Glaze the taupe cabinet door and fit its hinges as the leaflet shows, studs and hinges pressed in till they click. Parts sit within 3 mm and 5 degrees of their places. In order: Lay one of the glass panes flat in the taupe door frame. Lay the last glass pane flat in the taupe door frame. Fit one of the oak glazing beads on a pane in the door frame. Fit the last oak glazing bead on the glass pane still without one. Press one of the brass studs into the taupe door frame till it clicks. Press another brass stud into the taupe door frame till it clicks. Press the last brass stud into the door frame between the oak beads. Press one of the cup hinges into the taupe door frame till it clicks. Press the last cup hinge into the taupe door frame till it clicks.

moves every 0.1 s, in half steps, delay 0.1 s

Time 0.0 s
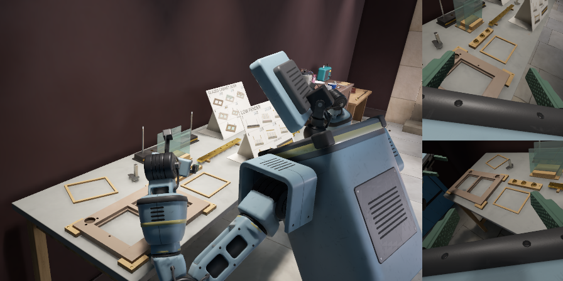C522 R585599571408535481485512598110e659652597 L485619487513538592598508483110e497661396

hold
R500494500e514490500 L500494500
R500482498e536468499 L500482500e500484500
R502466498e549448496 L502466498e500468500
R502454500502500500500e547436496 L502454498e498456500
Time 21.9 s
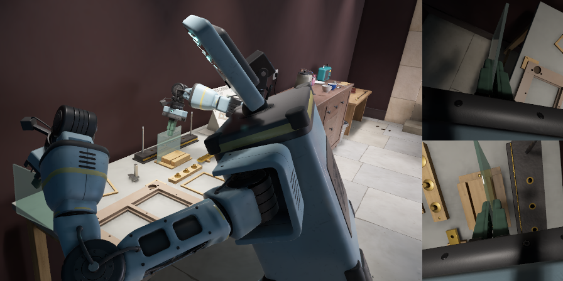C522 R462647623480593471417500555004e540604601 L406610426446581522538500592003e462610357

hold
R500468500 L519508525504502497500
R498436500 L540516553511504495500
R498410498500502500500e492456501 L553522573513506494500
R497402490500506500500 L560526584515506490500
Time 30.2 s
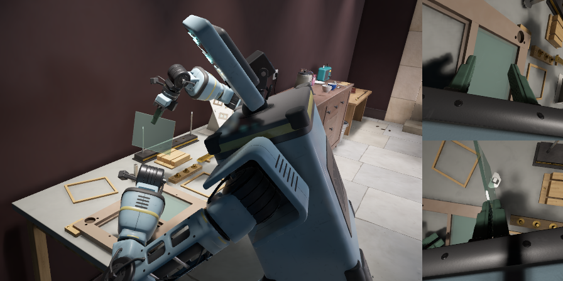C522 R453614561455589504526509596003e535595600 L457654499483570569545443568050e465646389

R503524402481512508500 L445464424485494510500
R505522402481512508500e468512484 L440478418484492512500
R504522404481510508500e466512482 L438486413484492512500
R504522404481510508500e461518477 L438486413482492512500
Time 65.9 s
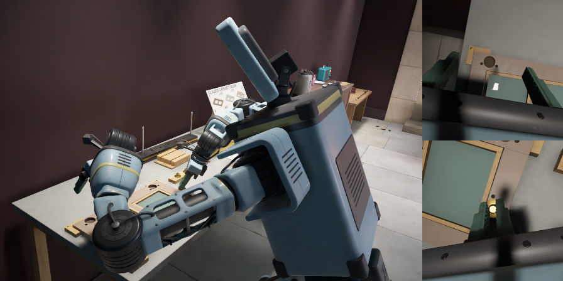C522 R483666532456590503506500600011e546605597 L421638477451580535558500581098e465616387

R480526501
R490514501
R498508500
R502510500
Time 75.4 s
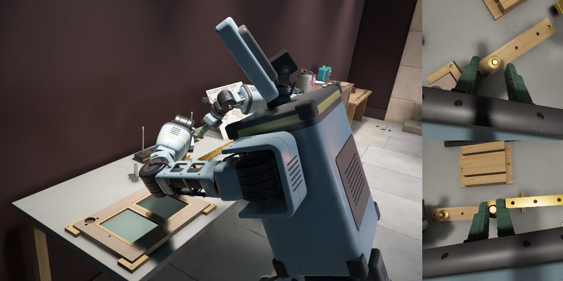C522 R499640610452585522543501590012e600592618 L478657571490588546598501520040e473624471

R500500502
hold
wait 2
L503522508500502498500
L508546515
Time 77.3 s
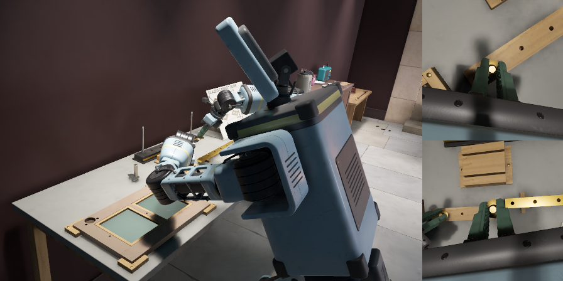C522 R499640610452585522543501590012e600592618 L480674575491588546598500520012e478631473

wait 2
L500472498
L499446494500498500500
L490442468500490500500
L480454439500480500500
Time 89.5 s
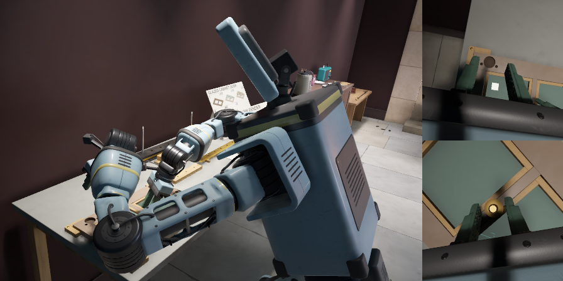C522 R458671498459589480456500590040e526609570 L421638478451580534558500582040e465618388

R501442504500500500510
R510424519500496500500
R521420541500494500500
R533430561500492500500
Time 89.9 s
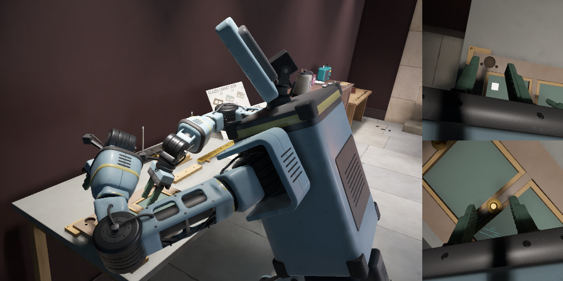C522 R459657501459589479454500589050e528600576 L420638478451580534558500582040e465618388

R541442574500488498500
R542446580500488498500
R542446578498488500500e563468573
R544448580500488500500
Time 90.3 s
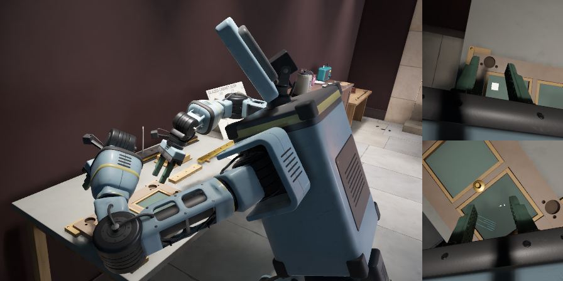C522 R468644517461589476447500585050e540594592 L420638478451580534558500582040e465618388

R542448580500488500500
R542450580500488498500
R542448580500488498500
R544448580500488498500
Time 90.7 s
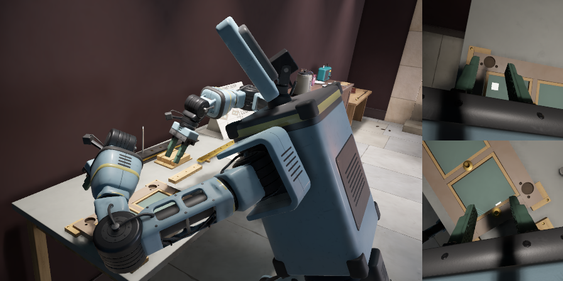C522 R478632535463589473439500579050e555589604 L420638478451580534558500582040e465618388

R544448578500488500500
R542446580500488500500
R542448580500488498500
R542448580500488498500e564484522
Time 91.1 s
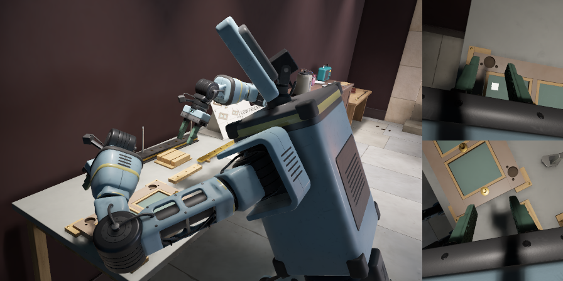C522 R487620552466589469432500573050e571587612 L420638478451580534558500582040e465618388

R542448580500488500500
R542448580500488500500
R544448580500488498500
R542448578500488498500
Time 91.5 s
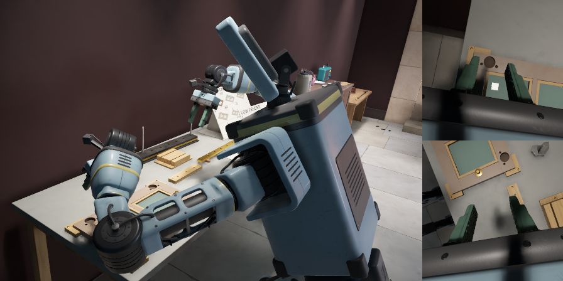C522 R497609570469589466425500566050e583585615 L420638478451580534558500582040e465618388

R539452574500488500500
R533462559500490500500
R525472543502494498500
R511484524
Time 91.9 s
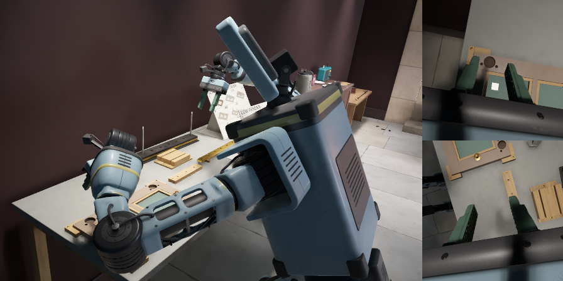C522 R505599584472589463420500560050e589583616 L420638478451580534558500582040e465618388

hold
R500502500500500500500
hold
hold
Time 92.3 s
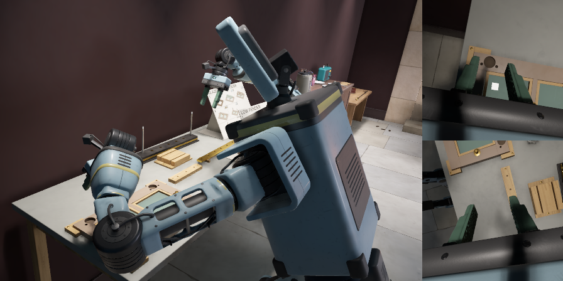C522 R506598586473589464420500559050e590583616 L420638478451580534558500582040e465618388

B500499500
R498500500 B500497500
B500495500
B500492501
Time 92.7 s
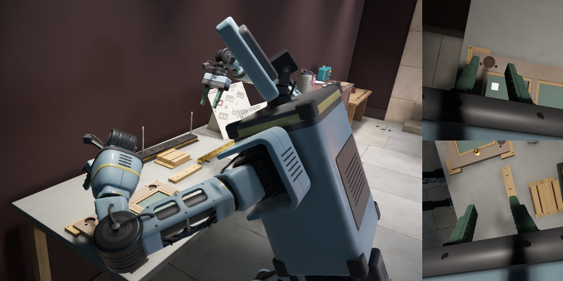C522 R506598587473589464420500559050e590583617 L421638479451580534558500582040e466618389

B500490501
B501488501
B501486500
B500484500
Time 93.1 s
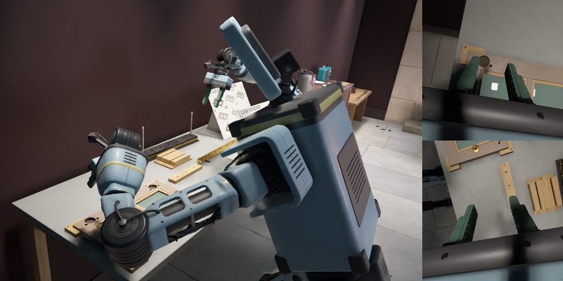C522 R509598591473589464419500559050e592583622 L423638483451580534558500582040e468618393

B500482501
B500480501
B501478501
B501476501
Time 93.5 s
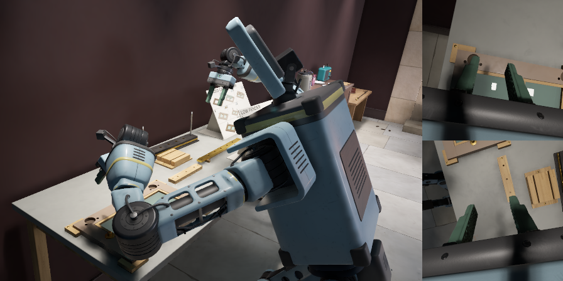C522 R513598599473589464419500559050e596583629 L428638490451580534557500582040e473618400

B501474502
B500473502
B500471501
B501470501
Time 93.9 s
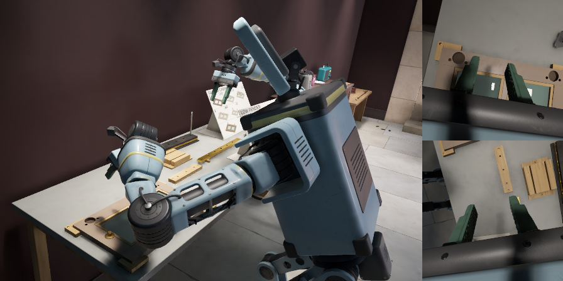C522 R518598609473589464419500559050e601583640 L434638500451580534557500582040e479618410

B501468502
B501467502
B501466501
B501465501
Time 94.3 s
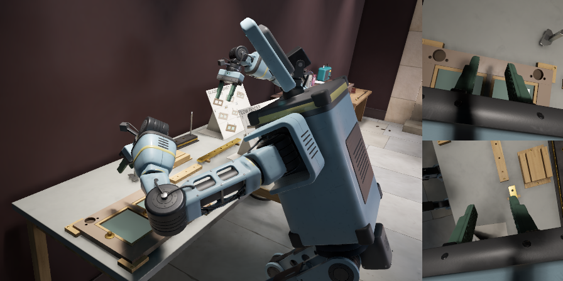C522 R524598621473589463419500558050e607583653 L440638512451580534557500582040e486618423

B500464502
B500463502
B501462502
B501461502
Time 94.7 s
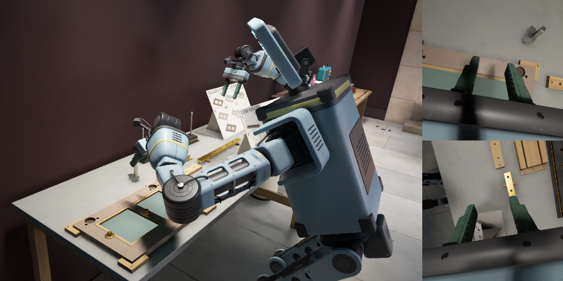C522 R532598635473589463418500558050e615583667 L448638525450580533556500583040e495618436

B501461502
B501461502
B501460502
B501460502
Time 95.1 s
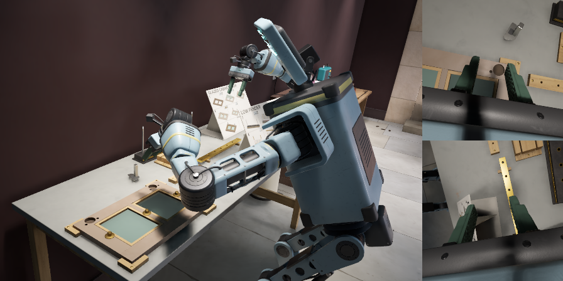C522 R539598650474589463418500557050e622583683 L456638540450580533556500583040e504618451

B501460502
B501460502
B501460502
B501461502
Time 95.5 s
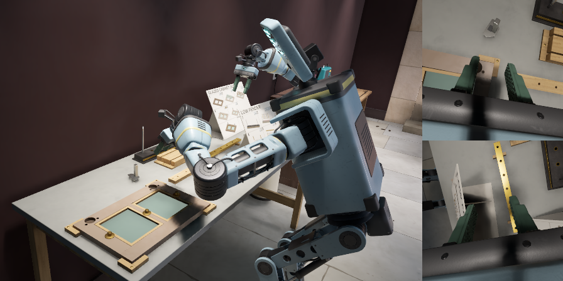C522 R547598665474589463418500557050e629583698 L465638554450580533555500583040e512618466

B501462502
B501462502
B501463501
B500463501
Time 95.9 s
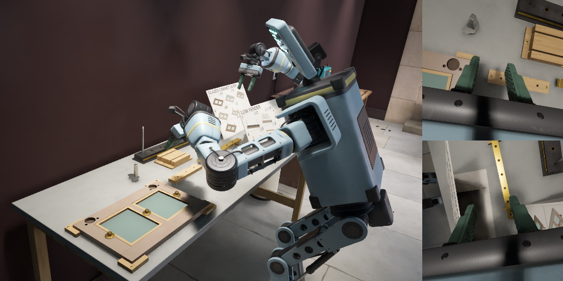C522 R554598680474589463417500556050e636583713 L472638568450580532555500584040e520618480

B500464502
B501466502
B501467502
B501468502
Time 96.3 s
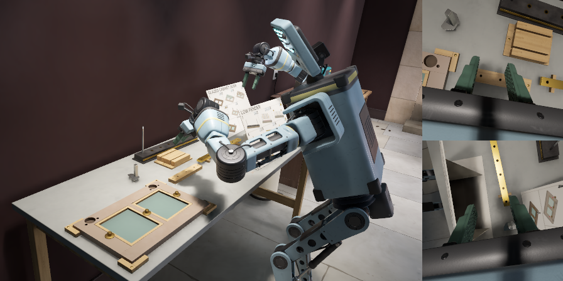C522 R560598693474589463417500556050e642583727 L479638581450580532554500584040e528618493

B501469501
B501471501
B500473501
B500474501
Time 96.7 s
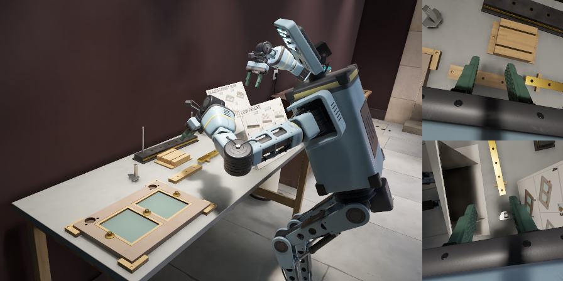C522 R566598705474589462417500556050e648583739 L485638592450580532554500584040e534618505

B501475501
B501477502
B500480501
B500482501
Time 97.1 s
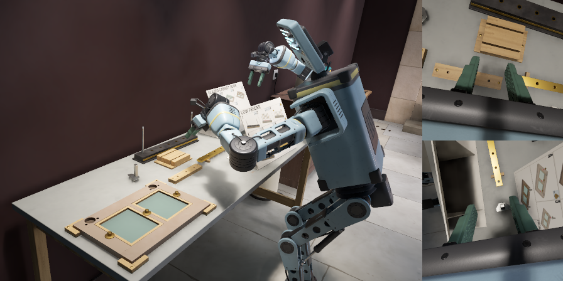C522 R570598714475589462417500555050e652583748 L490638601450580532553500584040e539618513

B500484501
B501485501
B501487500
B500490500
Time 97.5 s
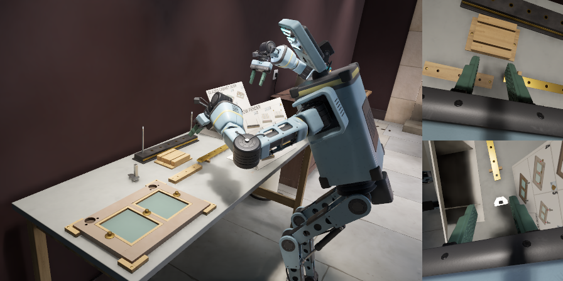C522 R572598719475589462417500555050e654583754 L493638607449580532553500585040e542618519

B500492501
B500494501
B500496500
hold
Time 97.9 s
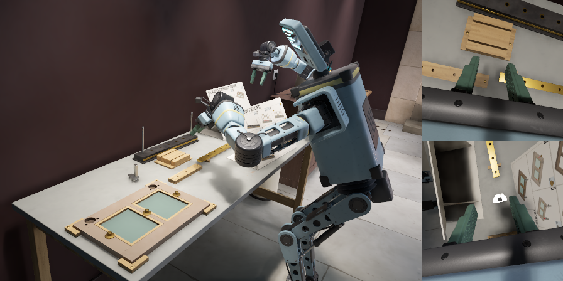C522 R574598722475589462417500555050e655583756 L494638609449580532553500585040e544618521

hold
hold
R500526498
R498558500
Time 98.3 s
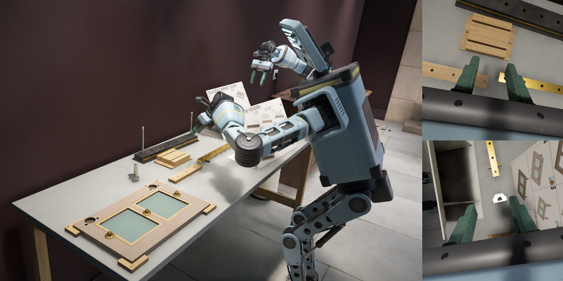C522 R574600721475589462417500555050e656584756 L494638609449580532553500585040e544618521

R498580500
R498590498
R498598498
R496600498500498500500
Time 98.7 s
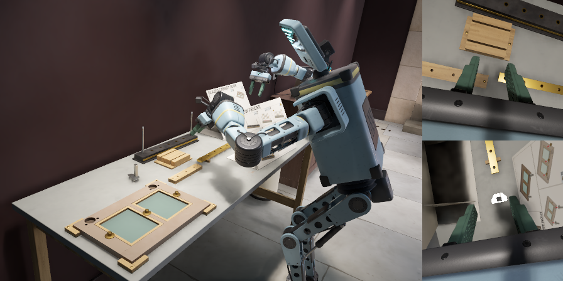C522 R573619721475589462417500555050e659592758 L494638609449580532553500585040e544618521

R496598498e510528501
R498598498
R498596498
R499590496
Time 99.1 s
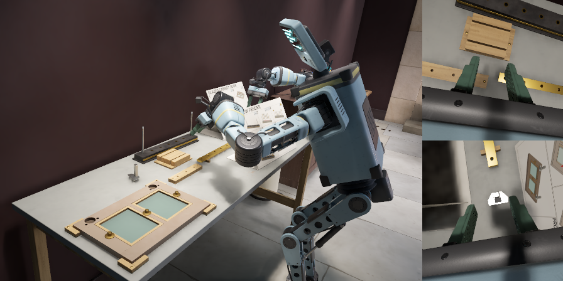C522 R572641721475589462416500555050e661599758 L494638609449580532553500585040e544618521

R498572498
R498552498
R500526500
hold
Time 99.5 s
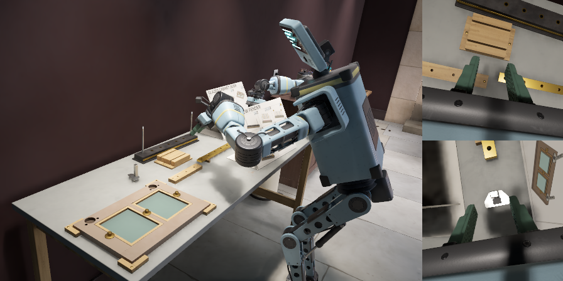C522 R571653720475589462416500555050e661604757 L494638609449580532553500585040e544618521

R500500500
hold
R498502498
R491518489
R484538480
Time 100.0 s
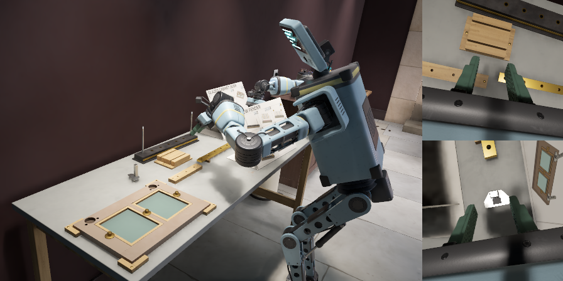C522 R571653720475589462416500555050e660604757 L494638609449580532553500585040e544618521

R483554478e474516495
R484558480500502500500
R492552487
R497544496
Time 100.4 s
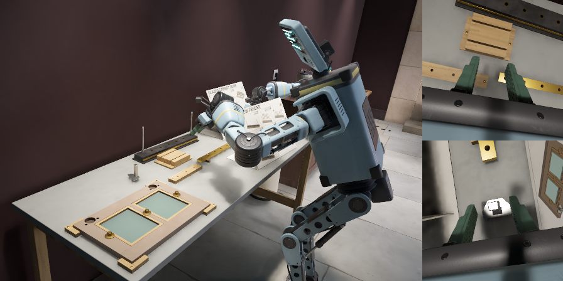C522 R567665715475589462417500555050e655609756 L494638609449580532553500585040e544618521

R500540500
R500534500
R500520498
hold
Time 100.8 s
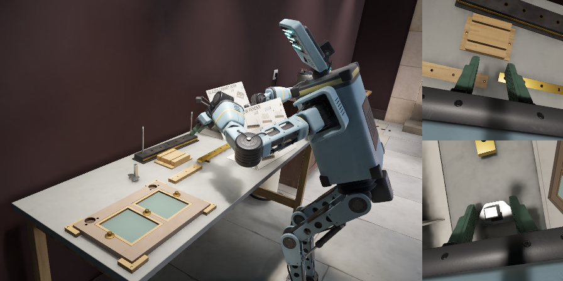C522 R567673715475589462417500555050e655612755 L494638609449580532553500585040e544618521

hold
R502500502500500500460
R500500502500500500460
R500500500500500500460
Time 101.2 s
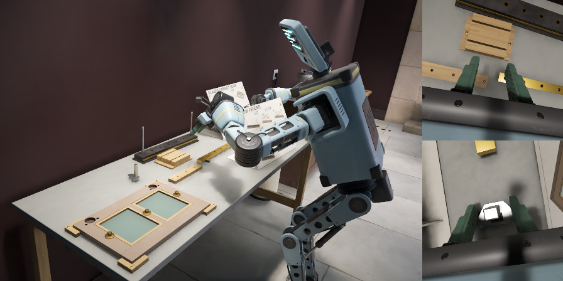C522 R567673715475589462417500555040e655612755 L494638609449580532553500585040e544618521

R500498500500500500467
R500500500
hold
hold
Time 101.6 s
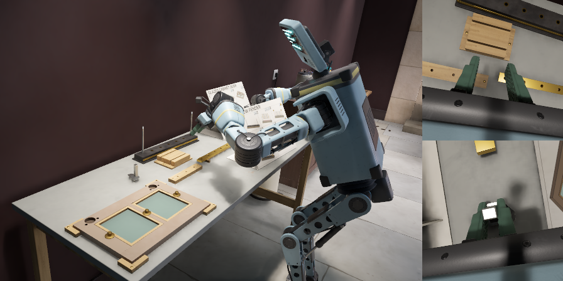C522 R567673715475589462417500555015e655612755 L494638609449580532553500585040e544618521

hold
R500470500 L503480523498506500510
R498438500 L508456547498512498500
R498414502500502500500 L514440566496518498500
R498404502500504500500e503458506 L514434576494520497500
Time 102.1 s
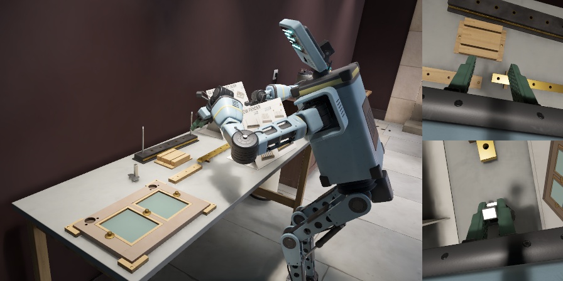C522 R567662715475589462417500556015e656608756 L496630617453581534560501580050e539617530

R498396502500506500500 L516434583496522498500
R498396504500510502500 L517440587496522498500
R498396504500512502500 L518452593495522495500
R496396503500512502500 L517462601494524497500
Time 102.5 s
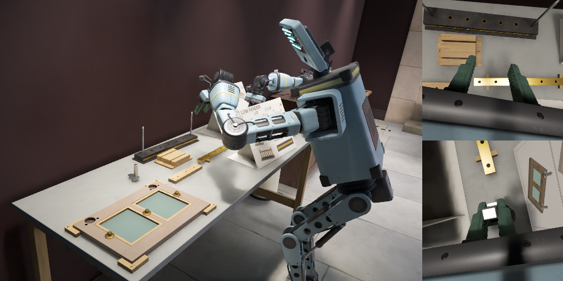C522 R567639716471589464421499562015e657599757 L499617637462584539573501569050e531611550

R496396503498512502500 L519478603496524498500
R498396504498514502500e498458500 L519488605496522498500
R498396504500514502500e492452497 L519496605496520498500
R496396503500514502500 L519498605496520498500
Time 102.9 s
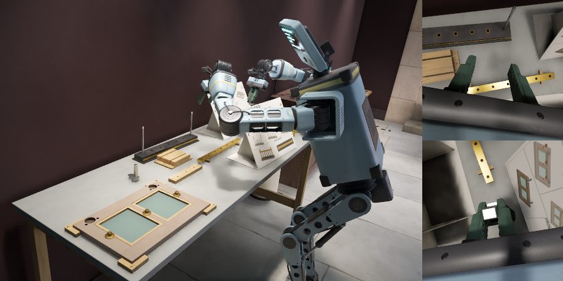C522 R567616716466588467428498569015e656590757 L504614660471586542584501555050e530606572

R495396505500514502500 L519500605496522498500
R497398510500516502500 L519500605496522498500
R497400520499524504500 L517500603498520498500
R498408532499534506500 L518498597498520498500
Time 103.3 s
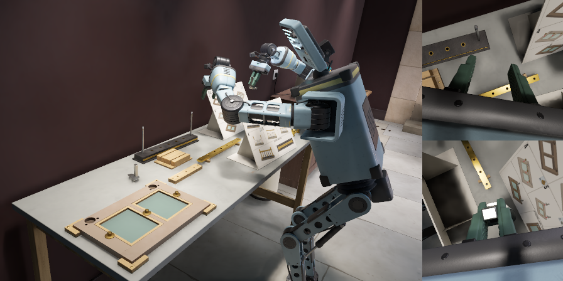C522 R566593719460587472438497579015e653581756 L508614683481588543592500540050e534599593

R500428544499540508500 L514500578498516500500
R502448551499544508500e526474499 L509500558498512500500
R501466557499546508500 L502500529
R503480557499546508500 L501498508
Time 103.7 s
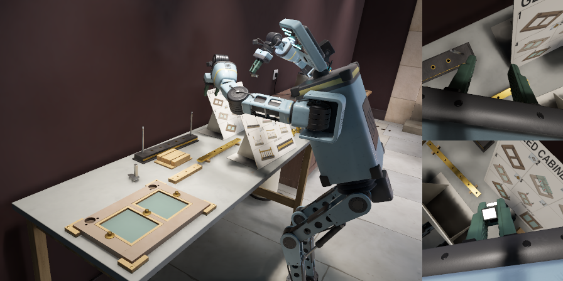C522 R566581730448584486467496594015e658576755 L511614697486589543595500531050e540594605

R503490559499546508500
R505496559499546508500
R506502561499546508500
R506506561499546508500
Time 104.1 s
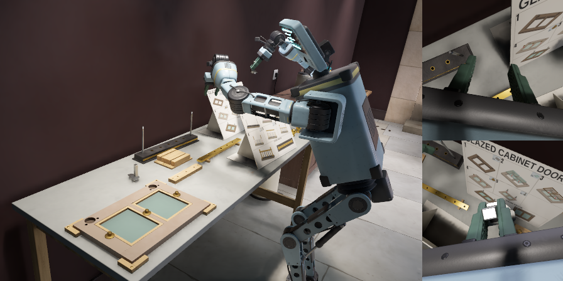C522 R567580743442581504502496600015e663576756 L511614696486589543595500531050e540594605

R507518559499546506500
R507534555499544506500
R506558551499540506500
R507574541499534506500
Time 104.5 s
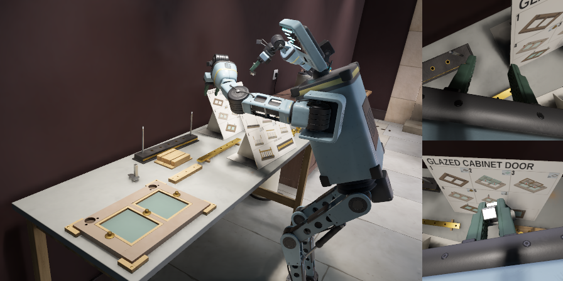C522 R568588755442578523535498594015e667580757 L511614696486589543595500531050e540595605

R505568527499524504500e524518503
R502552512500512502500
R502528502
hold
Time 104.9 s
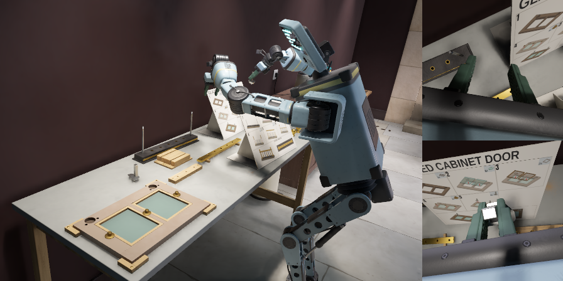C522 R569599759444577530546500589015e671583758 L511614696486589543595500531050e540595605

hold
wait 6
B501503501
B502507503
L498500500 B502510505
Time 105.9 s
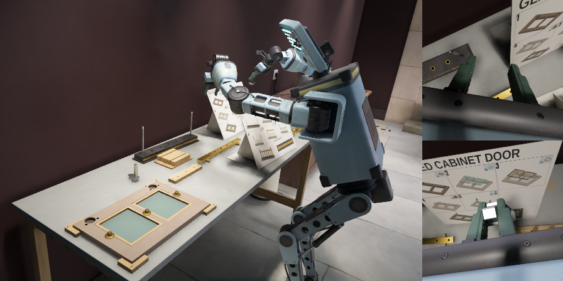C522 R568599758444577529546500589015e669583757 L510614696486589543595500531050e539595604

B503513506
R500500500500502500500 B504516507
R500500500 B505519509
B506522510
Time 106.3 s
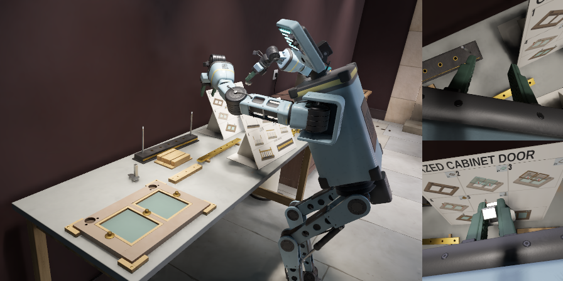C522 R561599752443577528545500589015e662583752 L504614688485589543594500533050e535595596

B506525511
B507528512
L500500498 B507530513
B507532514
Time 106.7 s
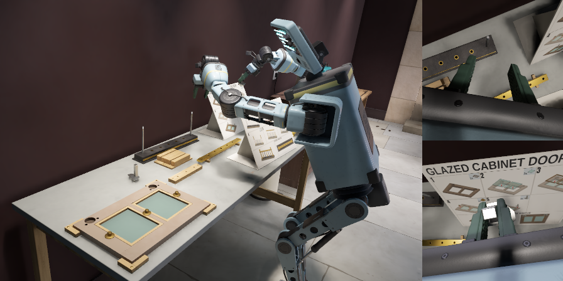C522 R549599739442577526541500591015e648583742 L494614674483589542593500537050e527595582

B508533515
B509535516
B509536517
B509537517
